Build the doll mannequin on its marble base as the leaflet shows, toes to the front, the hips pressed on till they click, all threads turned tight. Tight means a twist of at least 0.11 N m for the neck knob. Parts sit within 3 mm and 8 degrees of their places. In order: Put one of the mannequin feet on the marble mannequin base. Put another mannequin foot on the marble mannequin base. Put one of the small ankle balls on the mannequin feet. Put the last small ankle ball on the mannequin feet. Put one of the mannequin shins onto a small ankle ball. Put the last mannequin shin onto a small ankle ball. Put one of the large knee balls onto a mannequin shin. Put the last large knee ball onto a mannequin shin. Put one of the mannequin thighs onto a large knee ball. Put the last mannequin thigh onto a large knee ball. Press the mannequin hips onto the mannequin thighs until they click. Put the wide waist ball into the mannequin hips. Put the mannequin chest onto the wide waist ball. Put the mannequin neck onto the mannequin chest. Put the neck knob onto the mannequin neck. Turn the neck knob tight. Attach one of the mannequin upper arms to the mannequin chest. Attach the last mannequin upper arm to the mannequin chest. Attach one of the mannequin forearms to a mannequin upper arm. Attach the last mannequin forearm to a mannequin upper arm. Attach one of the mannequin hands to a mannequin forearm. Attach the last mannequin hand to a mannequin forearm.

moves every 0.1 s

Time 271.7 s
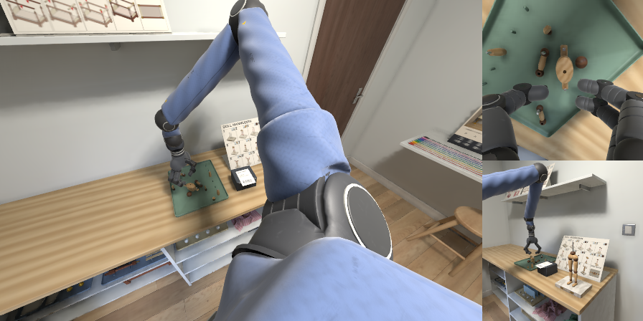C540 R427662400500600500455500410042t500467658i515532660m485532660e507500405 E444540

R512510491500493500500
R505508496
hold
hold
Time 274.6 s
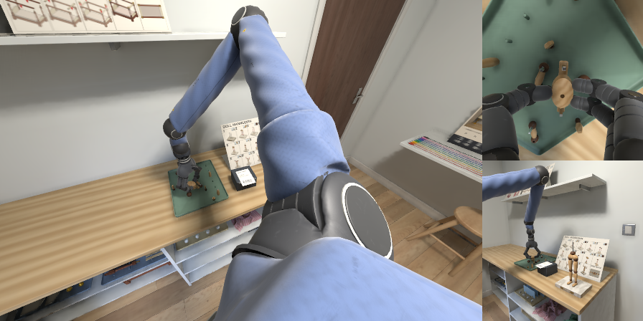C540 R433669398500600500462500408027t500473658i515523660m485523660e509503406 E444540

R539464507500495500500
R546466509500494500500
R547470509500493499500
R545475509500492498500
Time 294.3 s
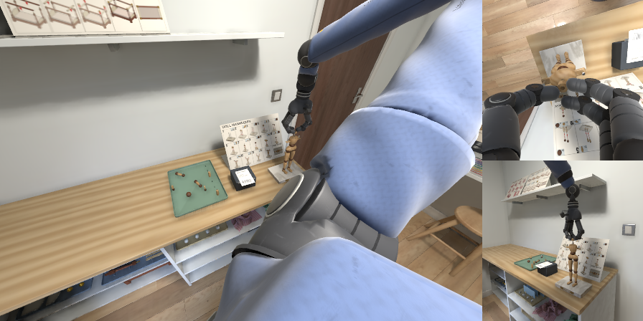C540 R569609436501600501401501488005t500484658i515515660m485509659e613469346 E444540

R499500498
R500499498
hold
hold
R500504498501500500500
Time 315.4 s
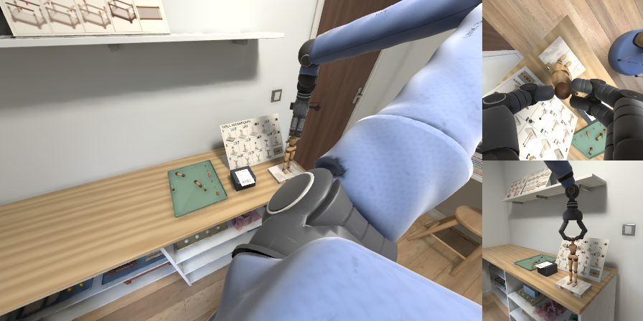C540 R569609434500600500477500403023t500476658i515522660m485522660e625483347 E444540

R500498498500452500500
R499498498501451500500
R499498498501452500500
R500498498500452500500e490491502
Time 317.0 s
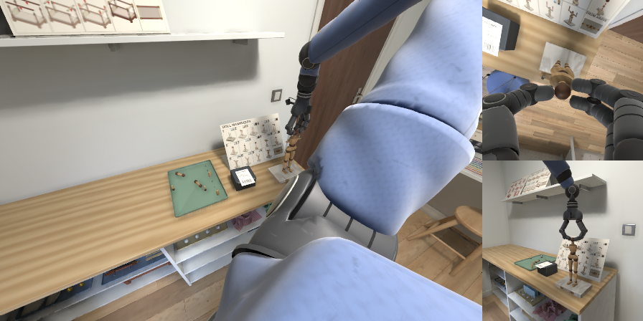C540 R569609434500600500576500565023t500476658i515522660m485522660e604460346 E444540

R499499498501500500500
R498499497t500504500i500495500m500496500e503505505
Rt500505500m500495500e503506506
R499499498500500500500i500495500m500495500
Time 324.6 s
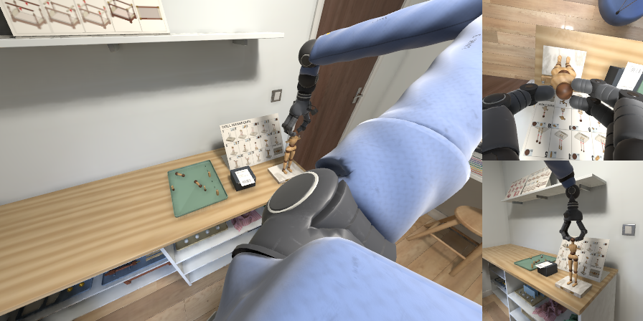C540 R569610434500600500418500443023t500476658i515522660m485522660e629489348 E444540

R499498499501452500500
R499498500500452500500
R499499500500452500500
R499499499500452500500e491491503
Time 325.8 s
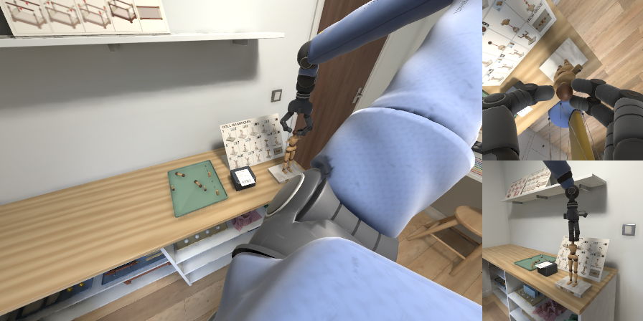C540 R568610435501600500596500471024t500476658i515522660m485522660e614469347 E444540

R500498497500452500500
R500498497500451500500
R500498498500451500500
R500498498500455500500
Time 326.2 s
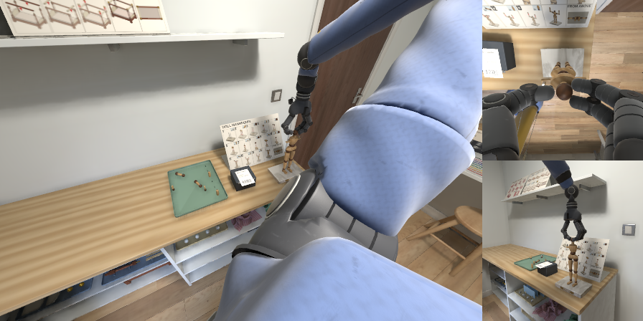C540 R568610434501600500590499544024t500476658i515522660m485522660e606462346 E444540

R500498498500473500500
R500498498500491501500
R501499499
hold
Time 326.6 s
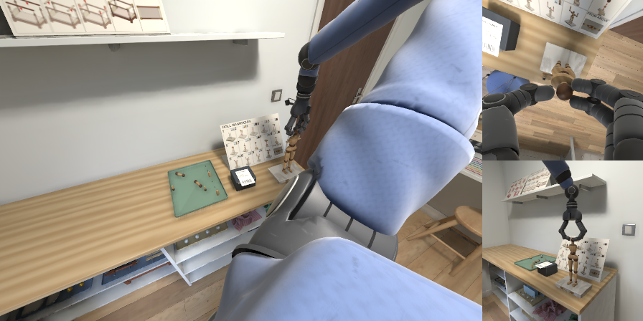C540 R568610434500600500576500565024t500476658i515522660m485522660e604460346 E444540

hold
hold
R500498498
R501498499t500505500i500495500m500496500
Rt500506500m500495500
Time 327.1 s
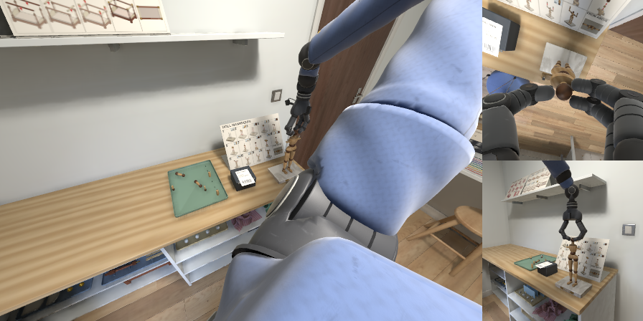C540 R569610434500600500576500565022t500477658i515521660m485521660e604460346 E444540

Rt500502500i500498500m500498500
Rt500501499i500500499m500500499
R500499499501503500500
R500499499501520500500t500502499i500499499m500498499
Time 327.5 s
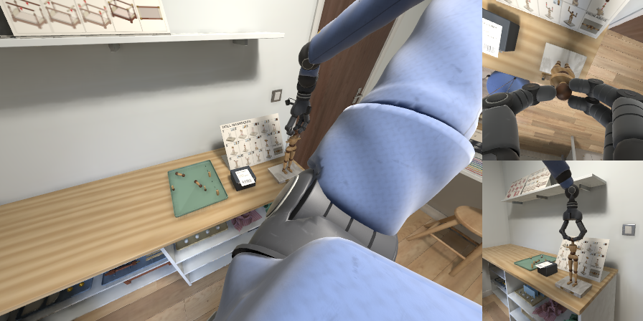C540 R569610434500600500577500563018t500479658i515519660m485520660e604460346 E444540

R500498499500539500500e516517505
R500499499500547500500
R500499499500549500500
R500499499500549500500
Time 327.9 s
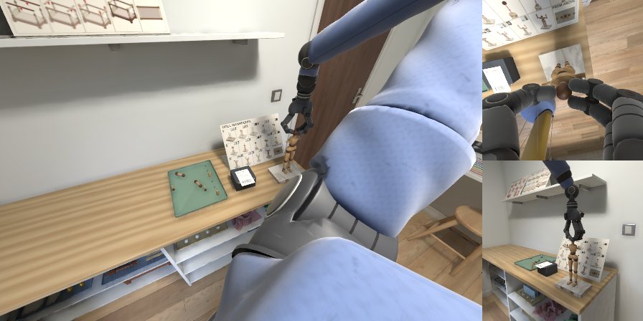C540 R569610434500600500600500502017t500479658i515518659m485519660e611467346 E444540

R500499499500548500500
R500499499500548500500
R500499499500549500500
R500499499500548500500
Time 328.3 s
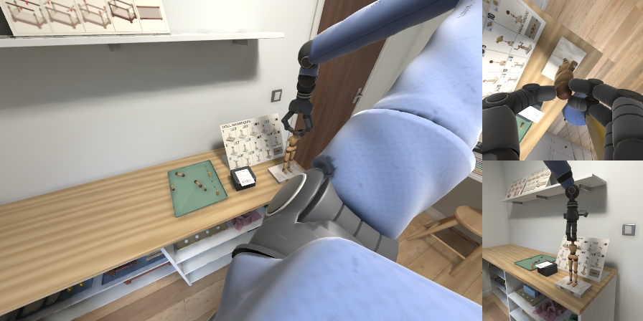C540 R569610434500600500574500433017t500479658i515518659m485519660e618473346 E444540

R500499499500548500500
R500499499501548500500
R500499499501548500500e513521505
R500499498500549500500
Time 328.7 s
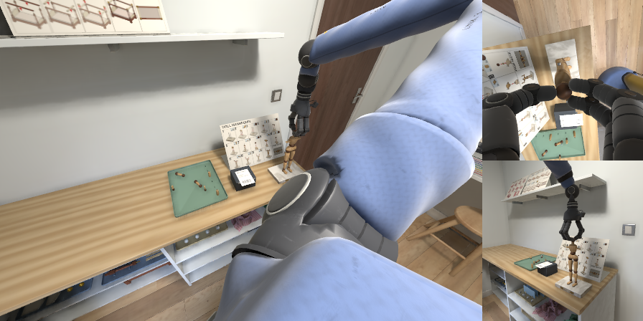C540 R569609435500600501510501400017t500479658i515519659m485519660e624480347 E444540

R500500498500549500500
R499500499500548500500
R499499499500548500500
R499500499500548500500
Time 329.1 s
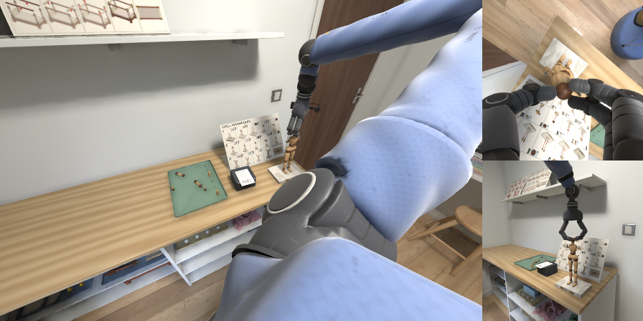C540 R569609434500600500439500421017t500479658i515518659m485519660e628487347 E444540

R499500498500548500500
R499499499500547501500
R499499499500546500500
R499500499500546500500
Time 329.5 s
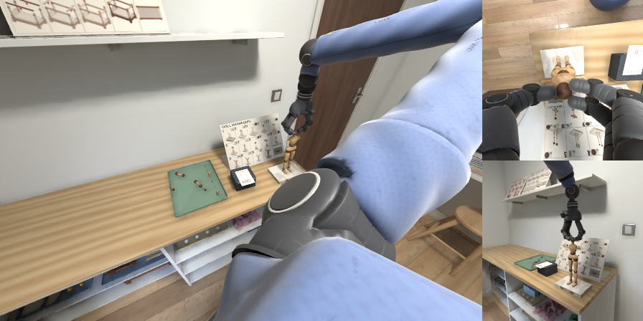C540 R569609434500600500402500481017t500479658i515518659m485519660e631492348 E444540

R499500499500547500500
R499500499500546500500
R499500499500546500500e506517506
R499500499500546500500
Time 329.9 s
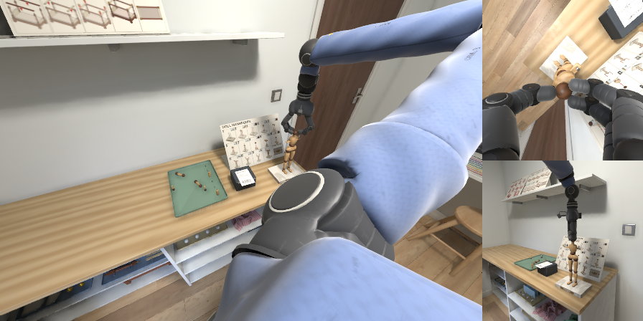C540 R569610434500600500414500551017t500479658i515518659m485519660e634498349 E444540

R499500499500546500500
R499500499500546500500
R499500499500546500500
R499500499500546500500
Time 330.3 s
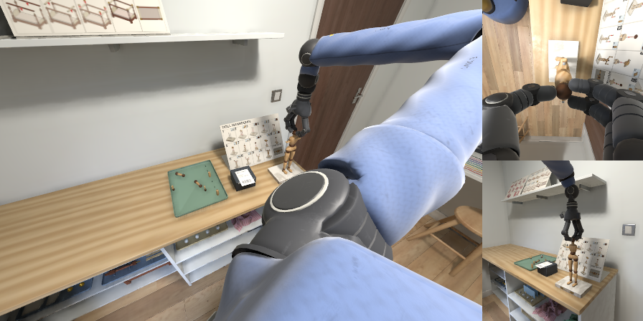C540 R569610434500600500468500595017t500479658i515518659m485519660e636503350 E444540

R499500499500546500500
R499500499501547500500
R499500499501534500500
R500500499500515500500
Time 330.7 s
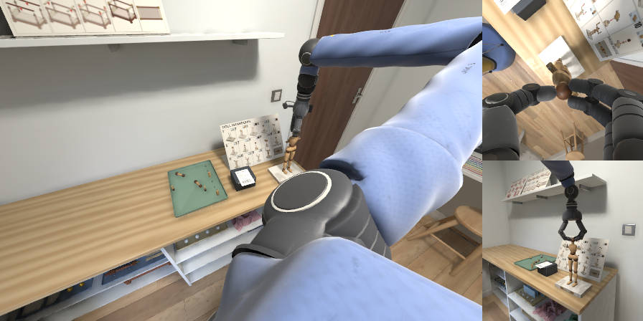C540 R569610434500600501531499595017t500479658i515518659m485519660e637506350 E444540

hold
hold
R500499499500500500500
hold
hold
hold
R500499499500500500500
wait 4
Rt500501500m500499500
Rt500499500i500501500m500501500
Rt500498500i500502500m500502500
Rt500497500i500503500m500503500
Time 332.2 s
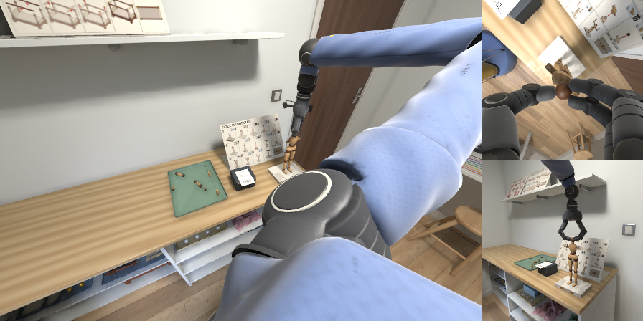C540 R569610434500600500535500594018t500478658i515519659m485520660e637506350 E444540

Rt500498500
R499498498
R499498498500487500500
R500499498500470500500i500501500
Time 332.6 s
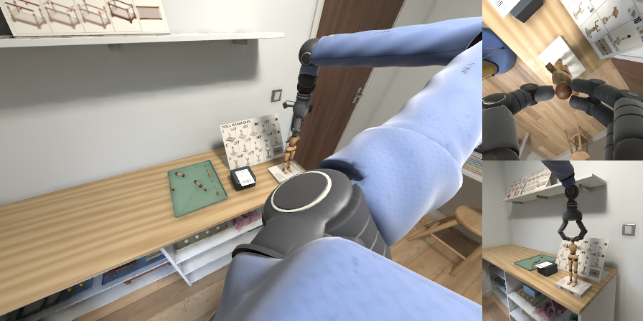C540 R569610434500600500527500596022t500476658i515521659m485522660e637506350 E444540

R500500498500462500500
R500499498500459500500
R501498499500456500500i500501501
R501498499500454500500e496494501
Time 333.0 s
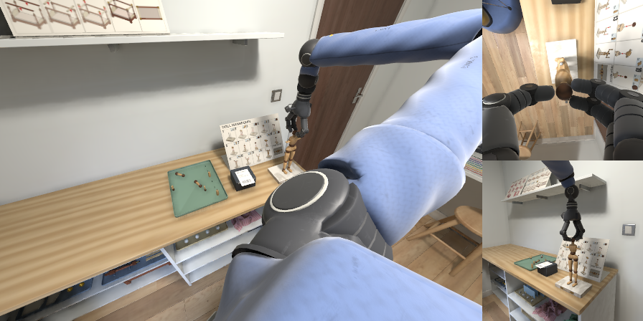C540 R569610433500600500465500594023t500476658i515522660m485522660e635502349 E444540

R500499499500454500500
R500499500500454500500
R501498500500453500500t500500501
R500498500500454500500
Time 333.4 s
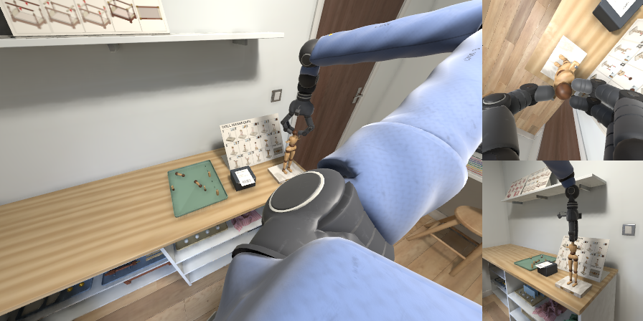C540 R569610434500600500412500547023t500476658i515523660m485522660e633497348 E444540

R500498499501454500500
R500499499501454500500
R500499500500454500500e494493503
R499498500500454499500
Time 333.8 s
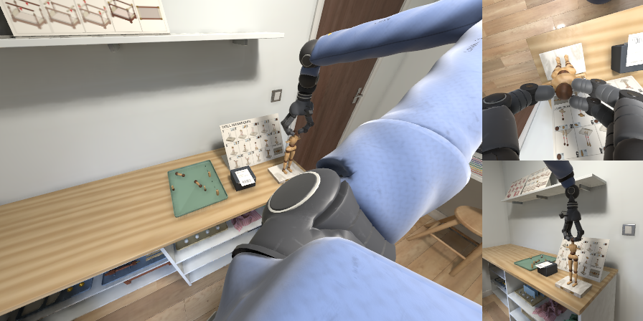C540 R569610434500600500402500478023t500476659i515523660m485522660e631492348 E444540

R499498500500453499500
R499499499500452500500
R499498500500452500500
R499498499500452500500
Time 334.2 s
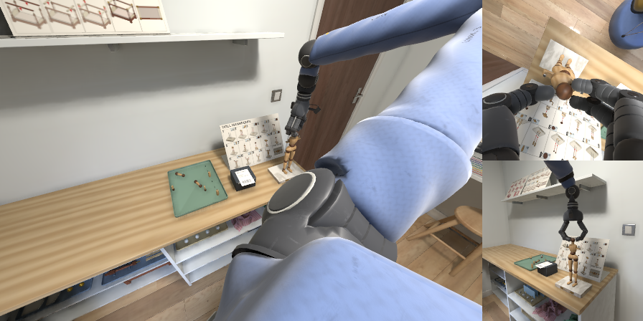C540 R569610435500600500442500418023t500476659i515523660m485522660e626485348 E444540

R499498499500452500500
R499498499500452500500
R499498499500452500500e492491502
R499499499500452500500
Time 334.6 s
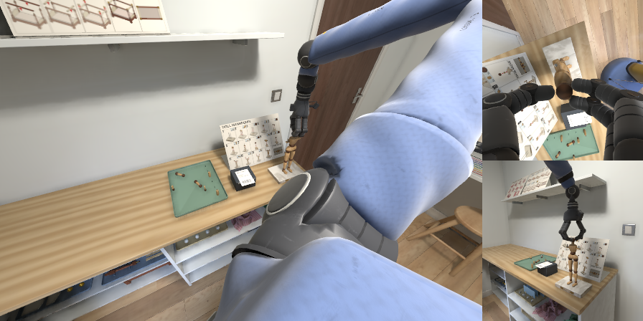C540 R569610435501600500513500401023t500476659i515523660m485522660e622479347 E444540

R499499498500452500500
R499498498500452500500
R499497498501452500500
R499498498501452500500
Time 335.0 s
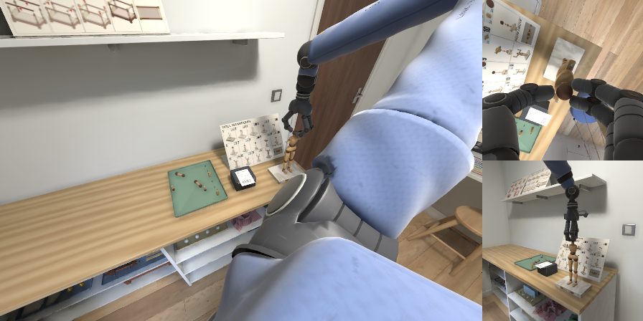C540 R568610435501600500577499436023t500476659i515523660m485522660e616472347 E444540

R499499498500451500500
R500499498500451500500
R500498497500452500500
R500498497500452500500
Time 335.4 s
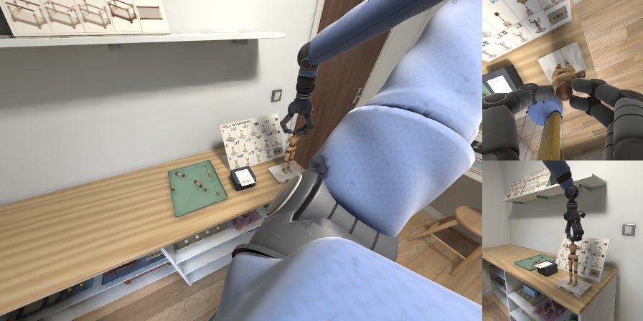C540 R568610434501600500600499506023t500476659i515523660m485522660e609465346 E444540

R500498498500452500500e486491504
R501498498500454500500
R501498498500471500500
R500498498500490500500
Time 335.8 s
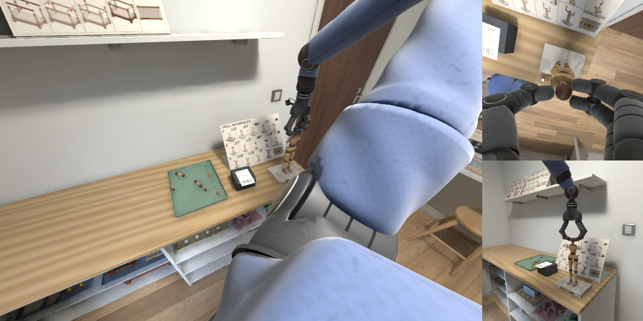C540 R569610434501600500578499563023t500476659i515523660m485522660e603460346 E444540

hold
hold
R500498499500500501500
R500498499t500504500i500495500m500496500
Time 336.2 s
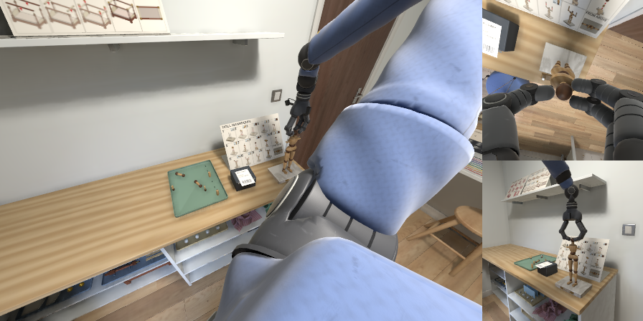C540 R568610434500600500577500564023t500476659i515523660m485522660e603460346 E444540

Rt500505500m500495500
Rt500505500i500495500m500495500
Rt500500499i500500499m500500499
R500499499500504500500i500501499m500499498
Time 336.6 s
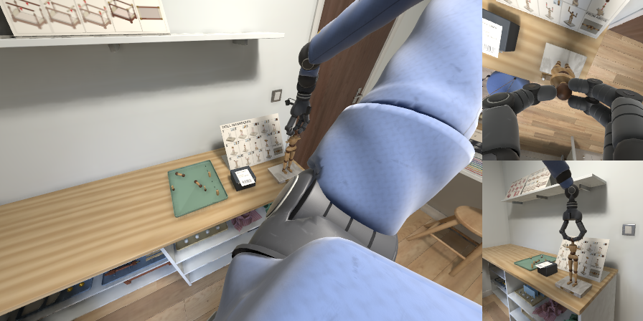C540 R568610434500600500577500564017t500479659i515518660m485520661e604460346 E444540

R500499499500521500500t500502498i500499499m500497498
R500499499500539500500
R500499499500547500500
R500499499500548500500
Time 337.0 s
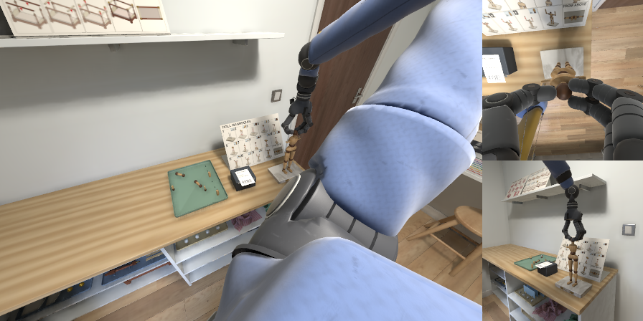C540 R568610434500600500598500519017t500479658i515518660m485519660e609464346 E444540

R500499499500548500500
R500499499500549500500
R500499499500549500500t500502500
R499499499500548500500
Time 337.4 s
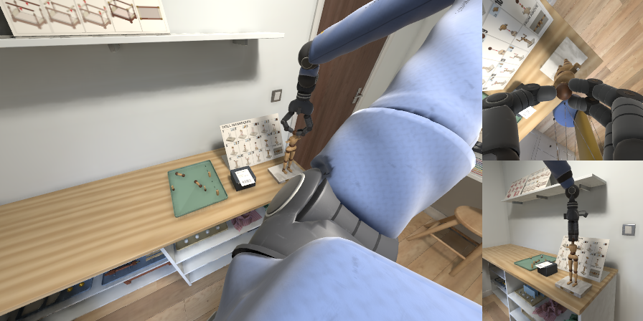C540 R569610434500600500585500447017t500479658i515518660m485519660e615471346 E444540

R500499499500548500500e515522506
R500499499500548500500
R500499499500548500500
R500499499500549500500
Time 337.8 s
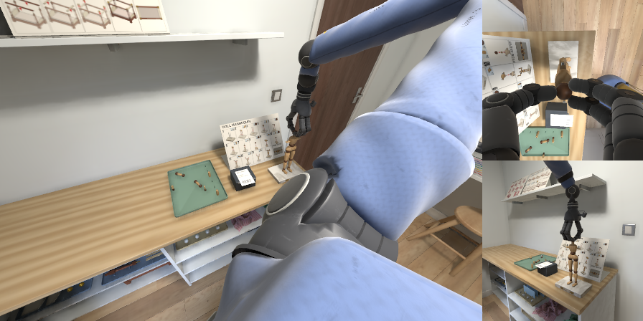C540 R569610435500600500527500404017t500480658i515518660m485520660e622478347 E444540

R500499499500549500500
R499500499500548500500
R499500499500548500500
R500499499500548500500
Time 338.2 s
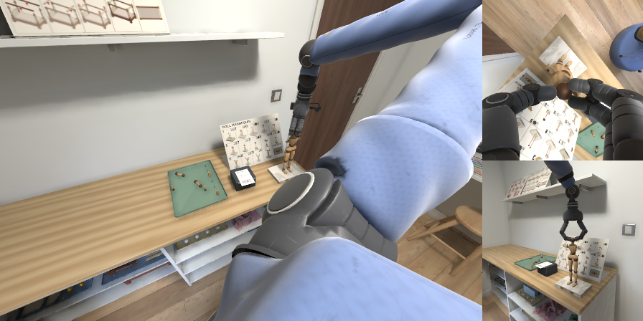C540 R569610435500600500454500411016t500480659i515518660m485519660e626485347 E444540

R499499499500548500500
R499500499500548500500
R499500499500547500500
R499500499500547500500
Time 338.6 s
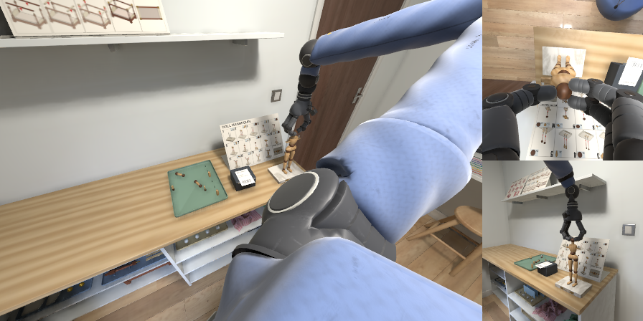C540 R569610434500600501406500465016t500480659i515518660m485519660e630491348 E444540

R499500499500547500500
R499500499500546500500
R499500499500546500500
R499500499500546500500e506517506
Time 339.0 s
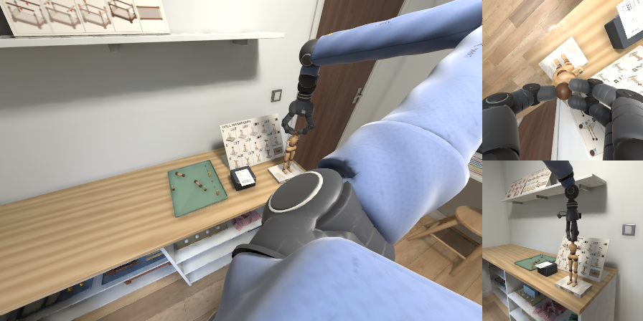C540 R569610434500600501406500535016t500480659i515518660m485519660e633496348 E444540

R499500499500546501500
R499500499500546501500
R499500499500547500500
R499500499499547500500
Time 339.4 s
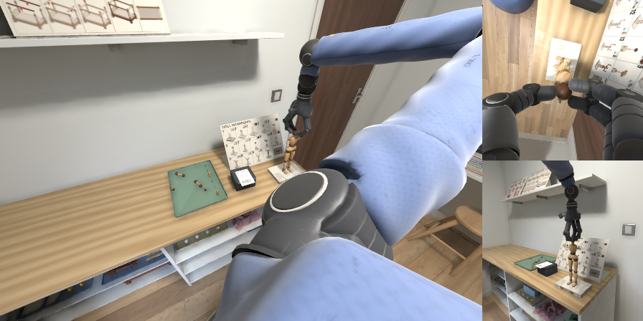C540 R569610434500600501453499588016t500480658i515518660m485519660e635502349 E444540

R499500499500546500500t500501500i500498499m500498500
R499500499500546500500
R499500499500546500500
R499500499500534500500
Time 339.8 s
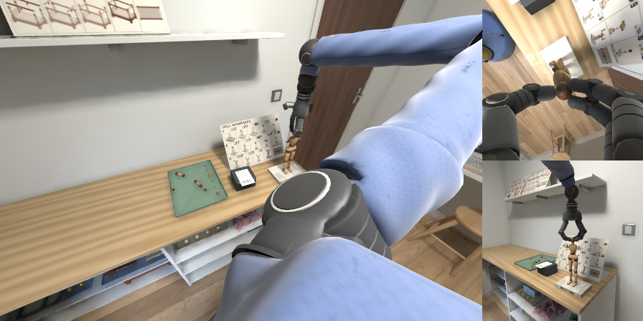C540 R569610434500600500522500598016t500479658i515518660m485519660e637506350 E444540

R500500499500515500500
hold
hold
R500499499500500500500
hold
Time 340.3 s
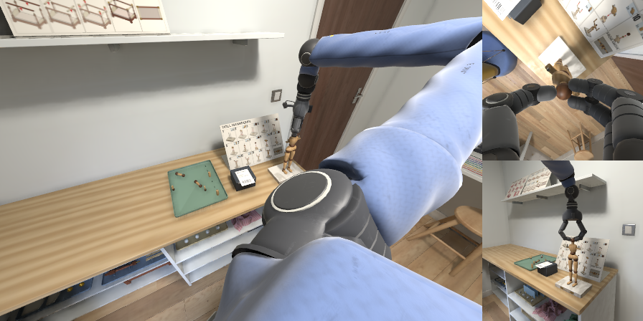C540 R569610434500600500535500594016t500479659i515518660m485519660e637506350 E444540

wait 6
Rm500498499
Rt500501500i500499500m500499500
Rt500499500i500501500m500501500
Rt500498500i500502500m500502500
Rt500497500i500503500m500503500
R499498499i500503500m500503500
hold
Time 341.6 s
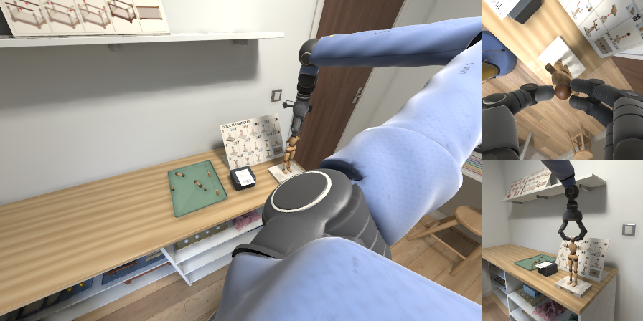C540 R568610434500600500535500594022t500476659i515521660m485522660e637506350 E444540

hold
Ri500501500
R500499498500487500500
R501500498500469500500
R501500498500459500500
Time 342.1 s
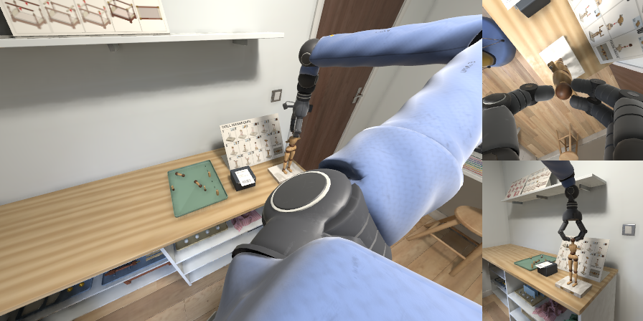C540 R569610434500600500513500599024t500476659i515522660m485522660e636505350 E444540

R500499499500456500500
R500498499500455500500
R500498499500454500500
R501498499500453500500e497494500
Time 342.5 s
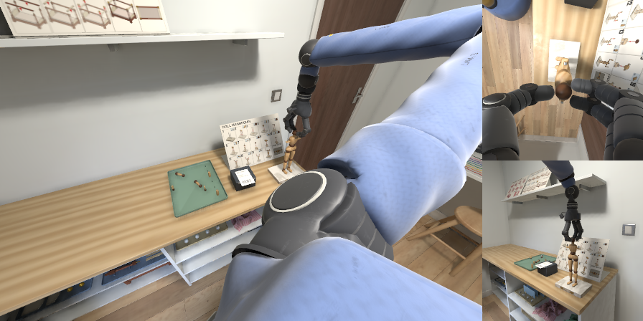C540 R569610434500600500447500585024t500476659i515522660m485522660e634500349 E444540

R501499499501453500500
R500499500501454500500
R500498500500454500500
R500498500500454500500
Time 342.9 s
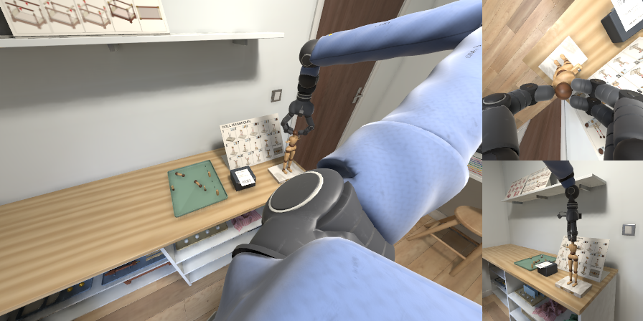C540 R569610434500600500404500528024t500476659i515522660m485522660e632495348 E444540

R500499499500454499500
R499499499500454499500
R499498500500454500500
R499498500500454500500
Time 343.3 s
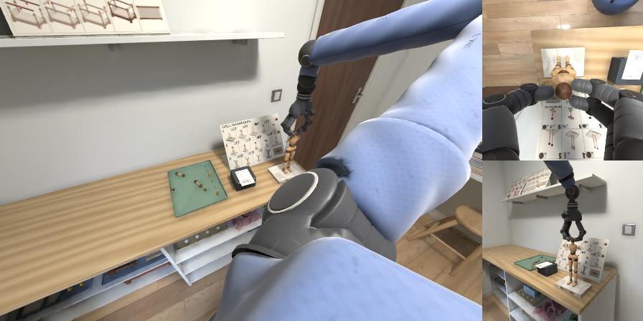C540 R569610434500600500409500458024t500476659i515522660m485522660e629489348 E444540

R500498500500452500500e493492502
R499498499500451500500
R499498499500452500500
R499498499500452500500
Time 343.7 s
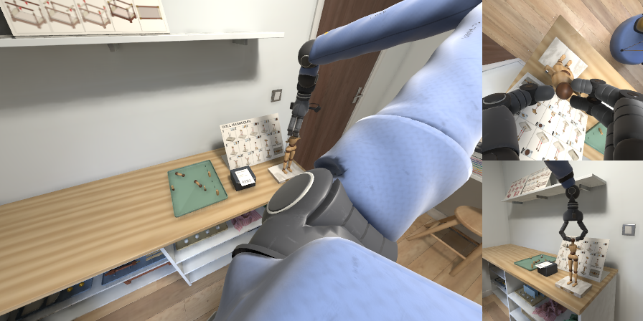C540 R569610435500600500461500408024t500476659i515522660m485522660e625483348 E444540

R499498499501452500500
R499498499501452500500
R499499498500452500500
R499499498500452500500
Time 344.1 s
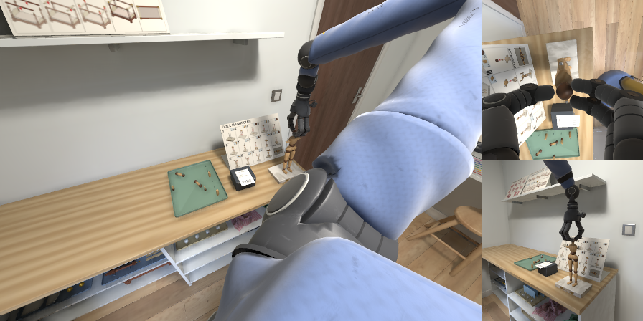C540 R569610435500600500534500406024t500476659i515522660m485522660e620476347 E444540

R499498499500451500500
R499498498500451500500
R499498498500452500500
R500498498500452500500e489491503
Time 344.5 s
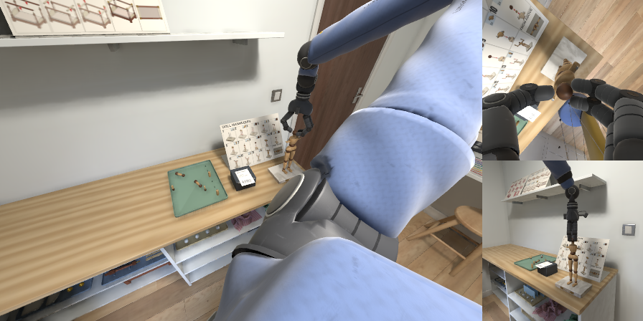C540 R568610435501600500589499454024t500476659i515522660m485522660e613469347 E444540

R500499497500452500500
R500499497500452500500
R500498498500452500500
R500498498500451500500
